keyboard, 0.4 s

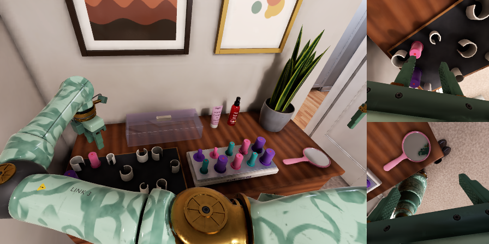R 684 388 483, 0 100 0, 99 0 -10, 110. L -285 490 451, 1 100 0, 84 -1 -55, 44. Base. Camera 638, 4 64 77, 100 -6 0

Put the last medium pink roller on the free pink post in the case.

L> a30 f42 w2
